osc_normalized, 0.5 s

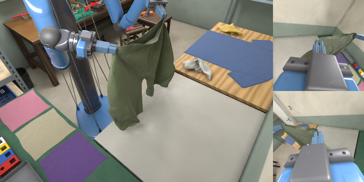R 548 -225 683, 80 56 -23, 54 -83 -16, 3. L 552 125 682, 78 -58 -23, -56 -81 16, 3. Base. Camera 968 -620 1047, -43 54 -72, 80 60 -3

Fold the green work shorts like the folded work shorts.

[0.000, 0.000, 0.000, 0.000, 0.000, 0.000, 1.00, 0.000, 0.000, 0.000, 0.000, 0.000, 0.000, 1.00, 0.000, 0.000, 0.000]
